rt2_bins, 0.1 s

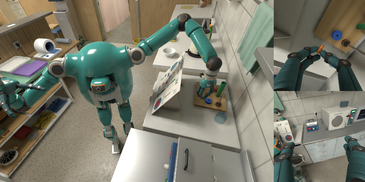R 330 -278 372, 54 76 -37, 80 -60 -6, 126, tips 0 -75 146, 12 74 147, -12 74 147. L 267 606 127, 4 4 -100, 2 100 4, 0, tips 0 10 145, 12 -11 146, -12 -4 145. Base. Camera 791 148 777, -71 6 -70, 15 99 -7

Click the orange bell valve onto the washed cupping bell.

0 128 128 128 128 128 128 0 128 128 128 128 128 128 128 128 128 124 130 119 127 130 134 255 128 128 128 128 128 128 128 128 128 128 128 128
